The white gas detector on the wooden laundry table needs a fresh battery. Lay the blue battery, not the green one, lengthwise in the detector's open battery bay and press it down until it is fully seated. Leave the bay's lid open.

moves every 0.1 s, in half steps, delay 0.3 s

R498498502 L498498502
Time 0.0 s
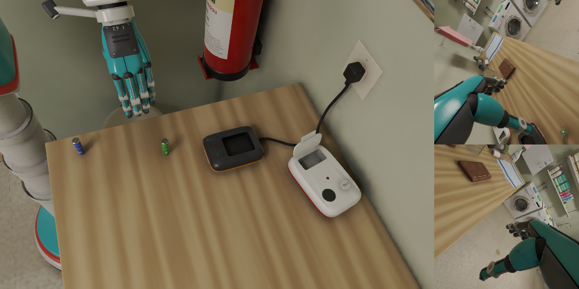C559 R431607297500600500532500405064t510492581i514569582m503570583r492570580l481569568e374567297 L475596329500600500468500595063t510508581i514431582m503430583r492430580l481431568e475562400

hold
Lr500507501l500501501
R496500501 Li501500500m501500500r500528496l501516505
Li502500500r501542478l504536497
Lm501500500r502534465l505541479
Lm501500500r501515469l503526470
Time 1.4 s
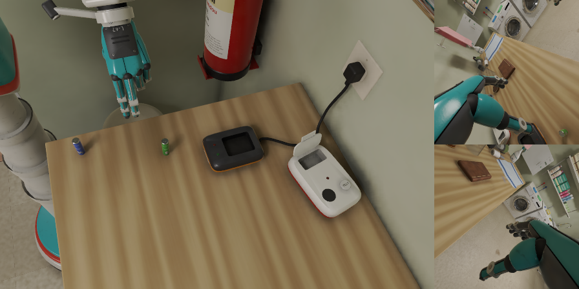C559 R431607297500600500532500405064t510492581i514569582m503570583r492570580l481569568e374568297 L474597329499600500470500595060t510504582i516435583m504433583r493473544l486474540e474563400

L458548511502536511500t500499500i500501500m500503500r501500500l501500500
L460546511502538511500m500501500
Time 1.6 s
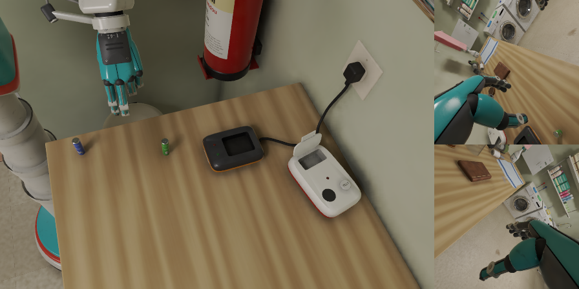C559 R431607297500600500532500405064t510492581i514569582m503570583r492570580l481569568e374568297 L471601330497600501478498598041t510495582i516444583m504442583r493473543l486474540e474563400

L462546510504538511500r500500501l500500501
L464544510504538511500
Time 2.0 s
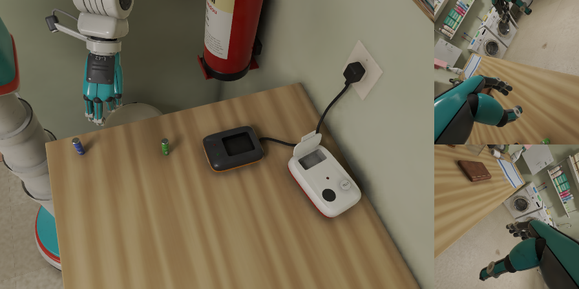C559 R431607297500600500532500405064t510492581i514569582m503570583r492570580l481569568e374568297 L462611332490599505505496600029t510487582i516448583m504448583r494473543l486475539e475565400

L466546510502536511500
L468546511504536511500
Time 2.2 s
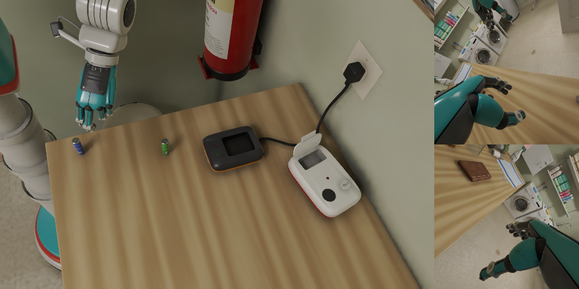C559 R431607297500600500532500405064t510492581i514569582m503570583r492570580l481569568e374568297 L459616333487599508519495598035t510491582i516446583m504447583r494473544l486474540e477567398

L467548513504538511500
L467550513504538511500
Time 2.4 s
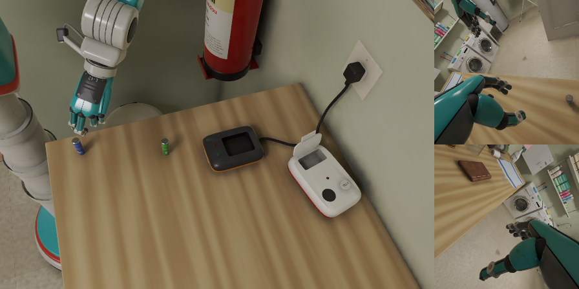C559 R431607297500600500532500405064t510492581i514569582m503570583r492570580l481569568e374568297 L455621334484598511533495594035t510492582i516446583m504446583r493473544l486474540e479569395

L467552513502538511500
L467558515502536511500
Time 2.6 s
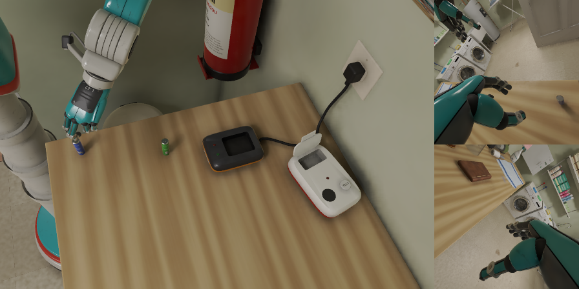C559 R431607297500600500532500405064t510492581i514569582m503570583r492570580l481569568e374568297 L452626335482597515546495589035t510492582i516446583m504446583r493473544l486474540e481572392

L469562517503536509500
L475558516503528507500
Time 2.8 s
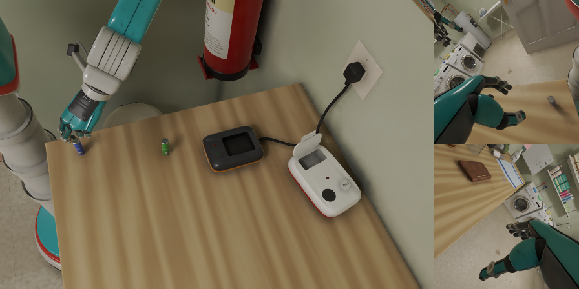C559 R431607297500600500532500405064t510492581i514569582m503570583r492570580l481569568e374568297 L449632336480596519558496581035t510492582i516446583m504446583r493473544l486474540e482576389

L481548515501516504500
L488532512
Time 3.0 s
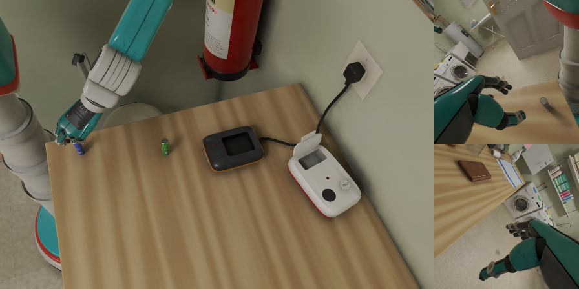C559 R431607297500600500532500405064t510492581i514569582m503570583r492570580l481569568e374567297 L446638338479595522569498573035t510492582i516446583m504446583r493473544l486474540e483581385

L493512507500502500500
hold
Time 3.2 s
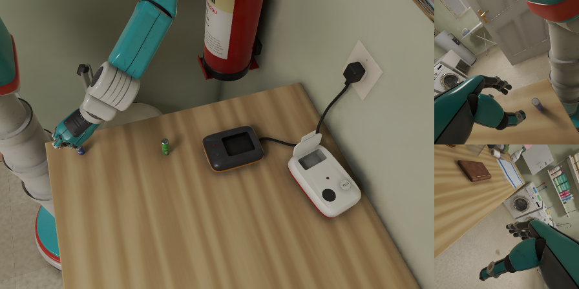C559 R431607297500600500532500405064t510492581i514569582m503570583r492570580l481569568e374567297 L443644339479594526576499564035t510492582i516446583m504446583r493473544l486474540e484586382

hold
hold
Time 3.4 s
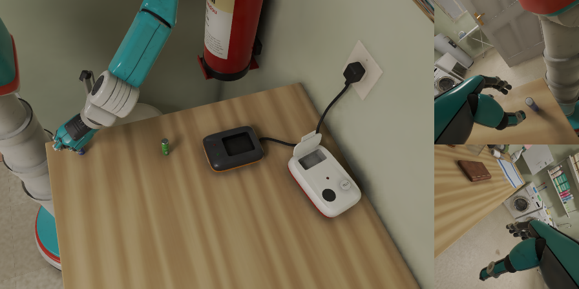C559 R431607297500600500532500405064t510492581i514569582m503570583r492570580l481569568e374567297 L442648340479594527578500562035t510492582i516446583m504446583r493473544l486474540e484588381

hold
hold
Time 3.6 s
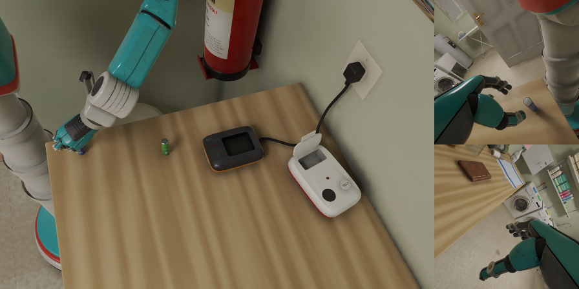C559 R431607297500600500532500405064t510492581i514569582m503570583r492570580l481569568e374567297 L442649341479594527578500562035t510492582i516446583m504446583r493473544l486474540e484589381

L496498501
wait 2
L496502501t500498500i500501500m500501500
L493514507t500496500
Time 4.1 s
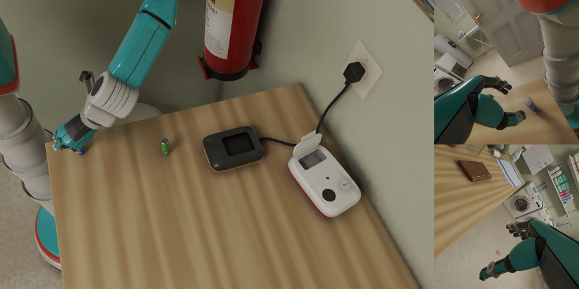C559 R431607297500600500532500405064t510492581i514569582m503570583r492570580l481569568e374567297 L442649341479594527578500562035t510492582i516446583m504446583r493473544l486474540e484589381

L490526511t500490499i499504499m500504499r500500499l500500499
L487536514t500497500i500502500m500501500
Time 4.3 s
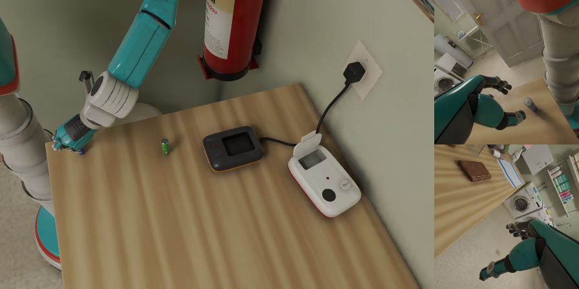C559 R431607297500600500532500405064t510492581i514569582m503570583r492570580l481569568e374567297 L442649341479594527578500562035t510492582i516446583m504446583r493473544l486474540e484589381

L487540514t500493499i500505500m500504500
L488534512t500503500i500501500m500501500r500500501l500500501
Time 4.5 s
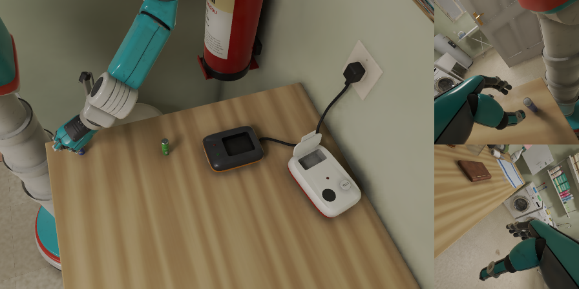C559 R431607297500600500532500405064t510492581i514569582m503570583r492570580l481569568e374567297 L441650341479594527578500562033t510490582i516447583m504447583r493473544l486474540e484589381

L490526511m500501500r500500501l500500501
L495514507i500499500
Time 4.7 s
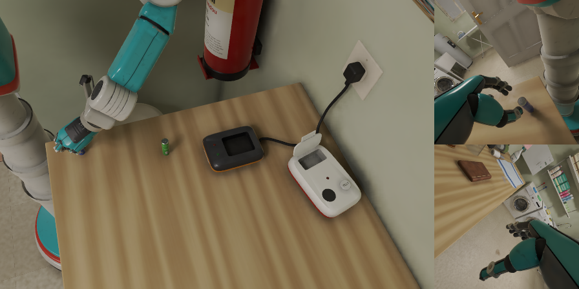C559 R431607297500600500532500405064t510492581i514569582m503570583r492570580l481569568e374567297 L440654342479594527578500562026t510485582i515449583m504449582r493473543l486474539e483591380

hold
hold
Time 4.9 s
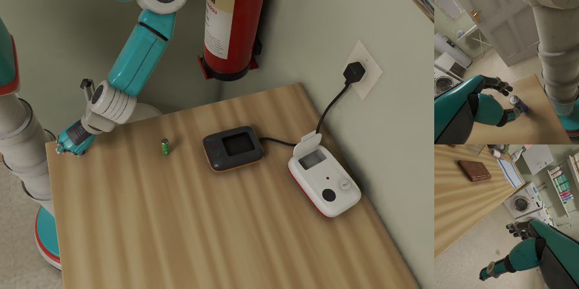C559 R431607297500600500532500405064t510492581i514569582m503570583r492570580l481569568e374567297 L439658344479594527578500562023t510484582i516451583m504451582r493473543l486474539e483593380

hold
Lt501493501i499503501m498503501
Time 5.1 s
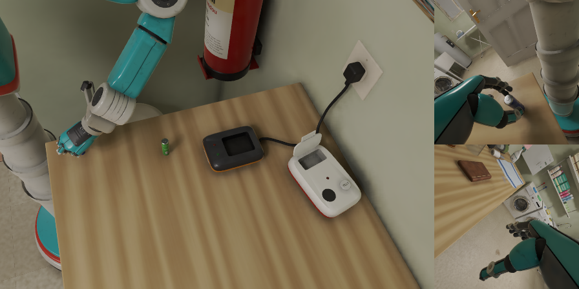C559 R431607297500600500532500405064t510492581i514569582m503570583r492570580l481569568e374567297 L439660344479594527578500562027t510487582i515450583m504450582r493473544l486474540e483594380

Lt500494501
Lt500493501
Lt501494500i499504500m500503501
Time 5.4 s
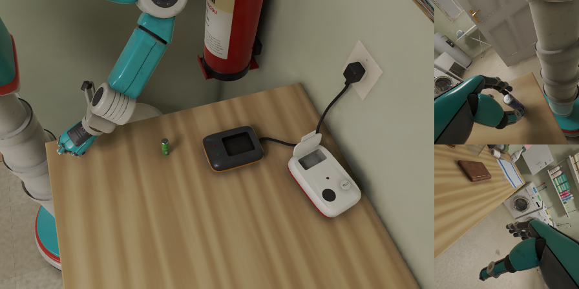C559 R431607297500600500532500405064t510492581i514569582m503570583r492570580l481569568e374567297 L439660344479594527578500562028t510488582i515450583m504450582r493473544l486474540e483594380

Li500504499m500504500
Li500505500m500504500
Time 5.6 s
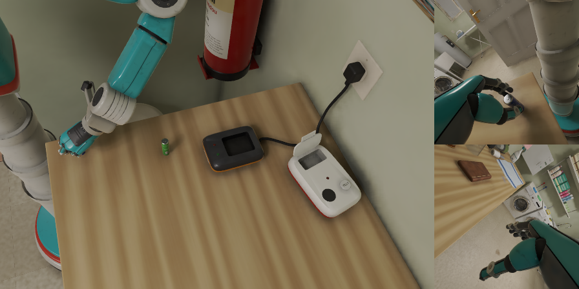C559 R431607297500600500532500405064t510492581i514569582m503570583r492570580l481569568e374567297 L439660344479594527578500562020t510483583i515452584m502453583r493473544l486474540e483594380

Li500504499m500505499
Li499504499m500505499
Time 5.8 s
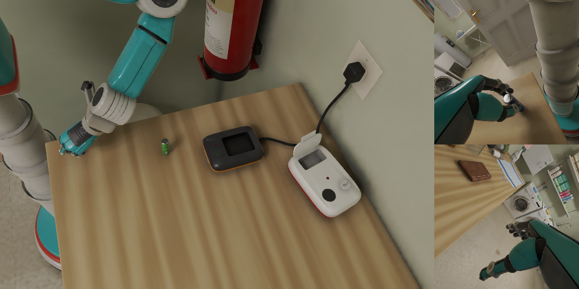C559 R431607297500600500532500405064t510492581i514569582m503570583r492570580l481569568e374567297 L439660344479594527578500562015t511480583i514454584m502454584r493473544l486474540e483594380

Lt500499499m500505499
Lt499498499i500502500m501505499
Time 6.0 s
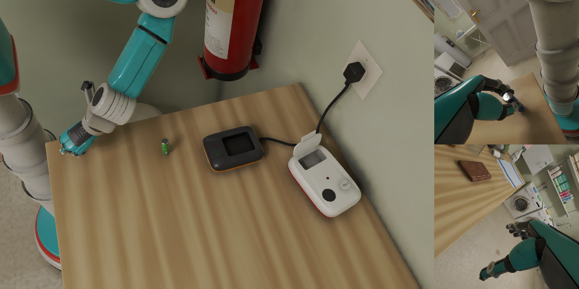C559 R431607297500600500532500405064t510492581i514569582m503570583r492570580l481569568e374567297 L439660344479594527578500562011t511478583i514457583m502457584r493473544l486474540e483594380

Lm501505498
Lt498496498m501506497
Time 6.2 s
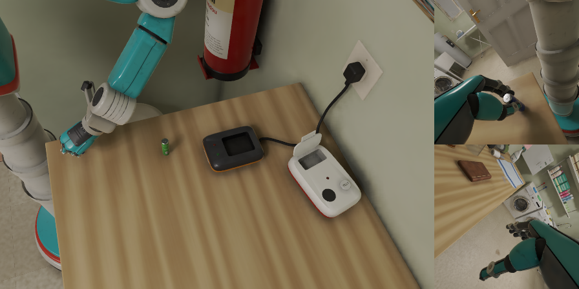C559 R431607297500600500532500405064t510492581i514569582m503570583r492570580l481569568e374567297 L439660344479594527578500562010t511479583i514459583m502459583r493473544l486474540e483594380

L496496501t498494498
L498484500t498492498
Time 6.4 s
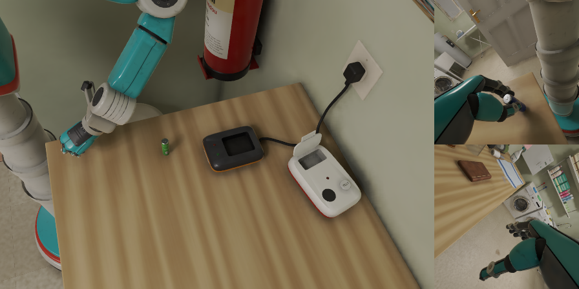C559 R431607297500600500532500405064t510492581i514569582m503570583r492570580l481569568e374567297 L439660344479594527578500562010t511480583i514460583m503460583r493473544l486474540e483594380

L502468500t499490498m499505498
L508450501501496496500
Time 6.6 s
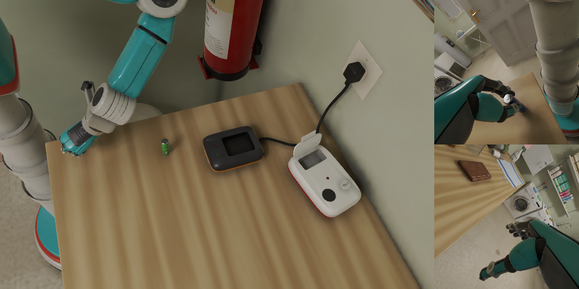C559 R431607297500600500532500405064t510492581i514569582m503570583r492570580l481569568e374567297 L439660344479594527578500562010t511480582i514460583m503461583r493473544l486474540e483594380

L516438501499492492500
L535428498498484486500
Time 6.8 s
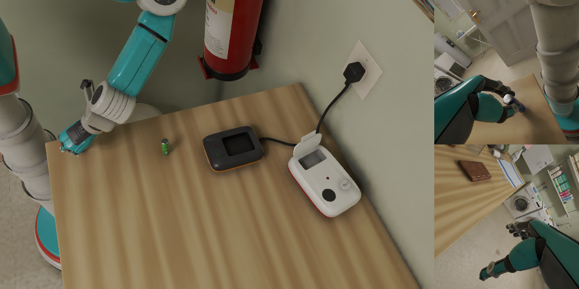C559 R431607297500600500532500405064t510492581i514569582m503570583r492570580l481569568e374568297 L439657344479594527578500562009t510480582i514460583m503460583r493473544l486474540e483594380

L553424497497476481500
L569428497498470475500
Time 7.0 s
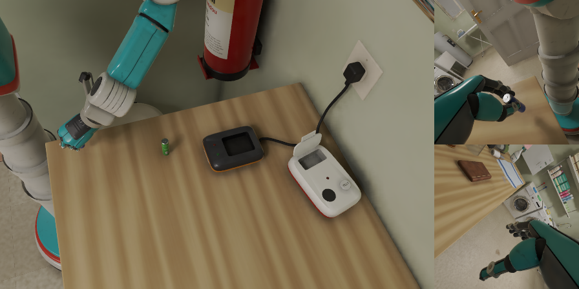C559 R431607297500600500532500405064t510492581i514569582m503570583r492570580l481569568e374567297 L441652344480594527577498564008t511478582i514460583m502460583r493473544l486474540e483590382

L584438496499468471500
L594448493497464469500e478456537
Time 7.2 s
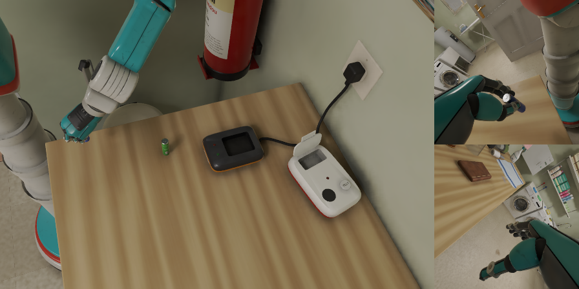C559 R431607297500600500532500405064t510492581i514569582m503570583r492570580l481569568e374567297 L446644344484596525572494569008t511478582i514460583m501460583r493473544l486474540e483583385

L600458494495462467500e479470529
L602468495496460465500e485478520
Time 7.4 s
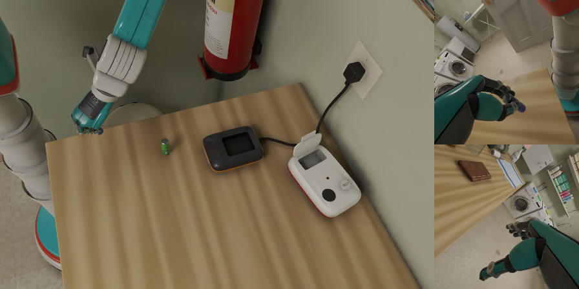C559 R431607297500600500532500405064t510492581i514569582m503570583r492570580l481569568e374567297 L454637343491597522563488577008t511478582i514460583m501460583r493473544l486474540e482575390

L605474493498458463500e493484507
L607482493498458463500e500496498
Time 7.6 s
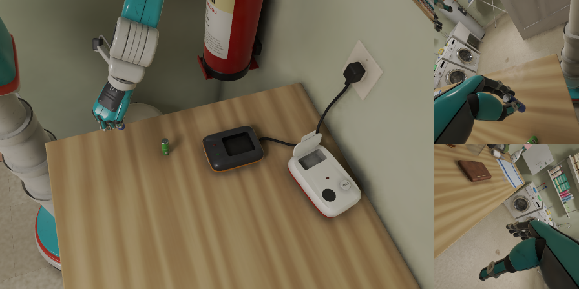C559 R431607297500600500532500405064t510492581i514569582m503570583r492570580l481569568e374568297 L465632342499598520551483585008t511478582i514460583m501460583r493473544l486474540e479569394

L607490493496458461500
L607498492496458461500
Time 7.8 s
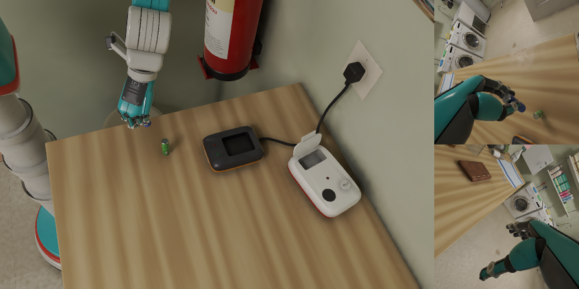C559 R431607297500600500532500405064t510492581i514569582m503570583r492570580l481569568e374568297 L477628341509598520535478591008t511478582i514460583m501460583r493473544l486474540e477567397

L607502492496460463500
L607508492496460463500
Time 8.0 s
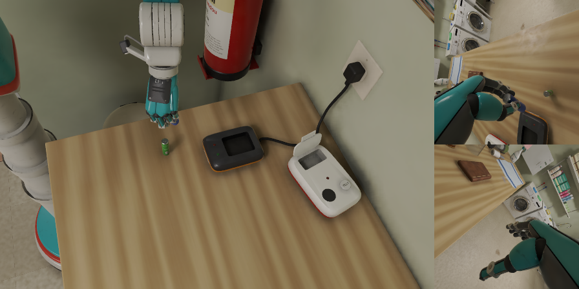C559 R431607297500600500532500405064t510492581i514569582m503570583r492570580l481569568e374568297 L489627341518596521517476595008t511478582i514460583m501460583r493473544l486474540e477565397

L607514492498460463500
L607522493498460465500
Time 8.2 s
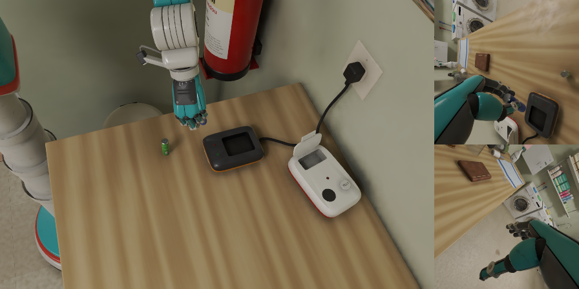C559 R431607297500600500532500405064t510492581i514569582m503570583r492570580l481569568e374568297 L501627340528593524499476597008t511478582i514460583m501460583r493473544l486474540e478566396

L603526493497464467500
L588526493499470471500
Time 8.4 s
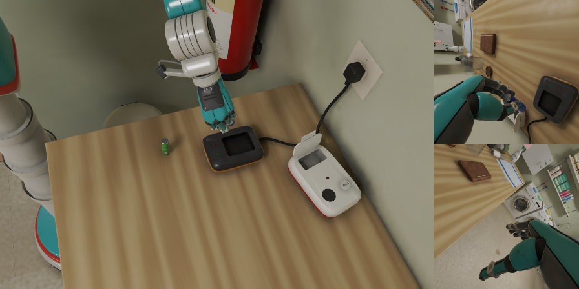C559 R431607297500600500532500405064t510492581i514569582m503570583r492570580l481569568e374568297 L513627339536589527481478596008t511478582i514460583m501460583r493473544l486474540e480569393

L570526495500478478500
L551522496499484484500
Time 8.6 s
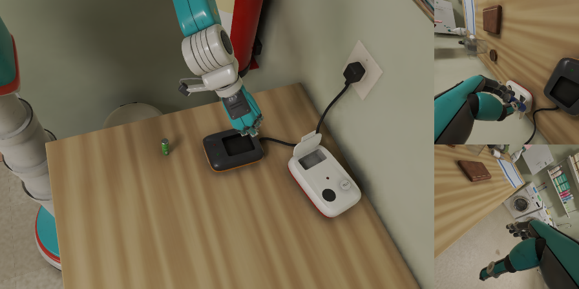C559 R431607297500600500532500405064t510492581i514569582m503570583r492570580l481569568e374568297 L525630338542585532465482592008t511478582i514460583m501460583r493473544l486474540e482574389

L535516498498488488500
L516510499
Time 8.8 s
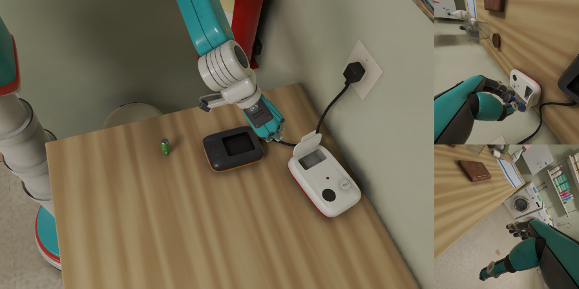C559 R431607297500600500532500405064t510492581i514569582m503570583r492570580l481569568e374568297 L534632337546581537454487588008t511478582i514460583m501460583r493473544l486474540e484580385

hold
L496500501500500498500
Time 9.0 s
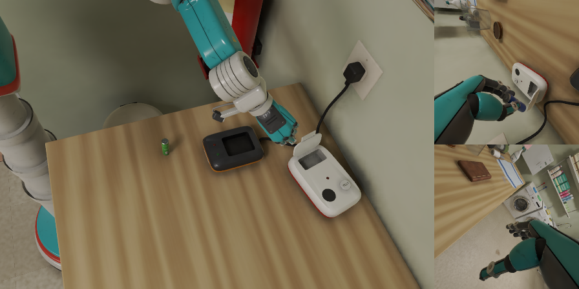C559 R431607297500600500532500405064t510492581i514569582m503570583r492570580l481569568e374568297 L540634337548579539449490585008t511478582i514460583m501460583r493473544l486474540e484585381

hold
hold
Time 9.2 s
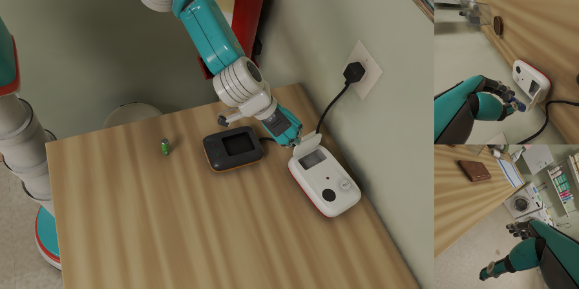C559 R431607297500600500532500405064t510492581i514569582m503570583r492570580l481569568e374568297 L541635337549578539447491584008t511478582i514460583m501460583r493473544l486474540e484587379

hold
hold
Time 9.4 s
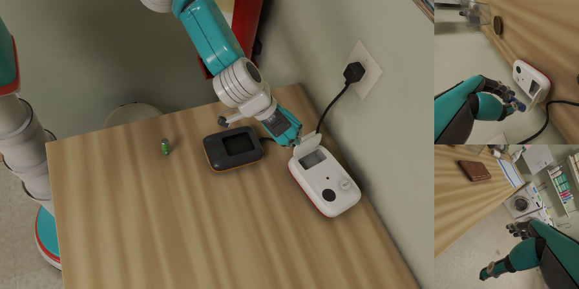C559 R431607297500600500532500405064t510492581i514569582m503570583r492570580l481569568e374568297 L541635337549577539447491584008t511478582i514460583m501460583r493473544l486474540e484587379

hold
L493496503
hold
L495498503
hold
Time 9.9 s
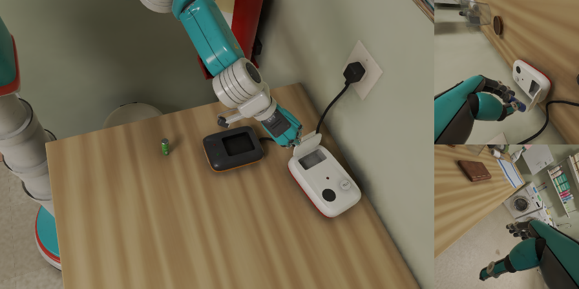C559 R431607297500600500532500405064t510492581i514569582m503570583r492570580l481569568e374568297 L541635337549577539447491584008t511478582i514460583m501460583r493473544l486474540e484587379

hold
hold
R496502501
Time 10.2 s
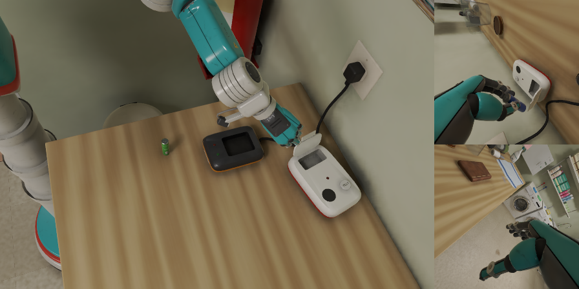C559 R431607297500600500532500405064t510492581i514569582m503570583r492570580l481569568e374568297 L541635337549577540447491584008t511478582i514460583m501460583r493473544l486474540e484587379

R496508501e504508501 L496496501e500506498
R498514502e504514501 Le500510498
R497518504e504520501 Le502514500
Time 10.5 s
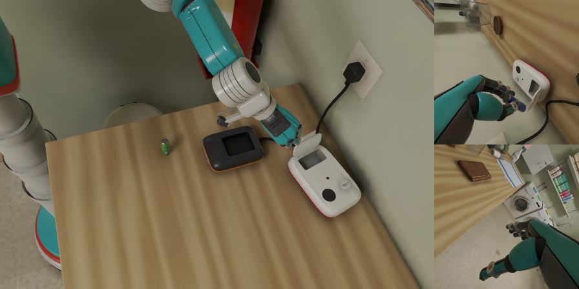C559 R431607297500600500532500405064t510492581i514569582m503570583r492570580l481569568e374568297 L541635337549577540447491584008t511478582i514460583m501460583r493473544l486474540e484587379

R497522504e504522499 L495496503e502516502
R496526501e504526499 Le500520502
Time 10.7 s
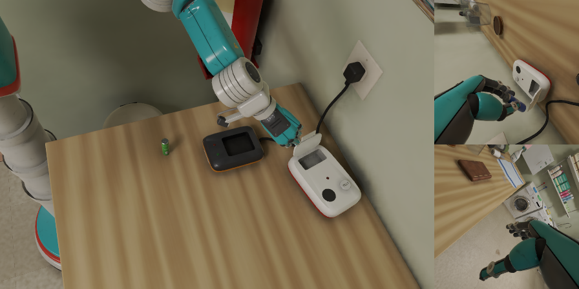C559 R431608297500600500532500405064t510492581i514569582m503570583r492570580l481569568e374568297 L541635337550577539447491584008t511478582i514460583m501460583r493473544l486474540e484587379

R496528501e502530498 Le500522502
R496534501e504536499 Le502526502
